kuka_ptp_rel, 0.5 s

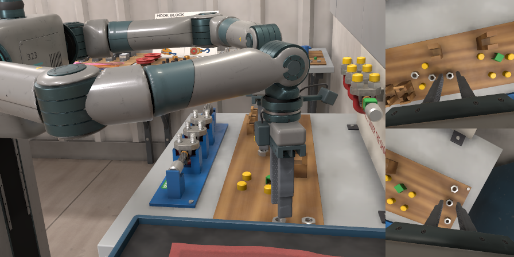R joints 90 30 -85 63 -93 95 -166, 763 -279 45, 0 0 -100, 32 -95 0, 40. L joints 92 16 -90 76 -89 90 -120, 696 55 38, 0 0 -100, 0 -100 0, 40. Torso joints 614. Camera 818 -1006 447, -27 91 -33, 96 26 -6

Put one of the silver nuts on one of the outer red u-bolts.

R: PTP_REL {A1 0.44, A2 -0.08, A3 0.59, A4 -0.58, A5 0.05, A6 0.93, A7 27.57}
L: PTP_REL {A1 -1.19, A2 -0.01, A3 -0.54, A4 0.01, A5 -0.86, A6 -1.01, A7 1.20}
L: GRIP(0.4)
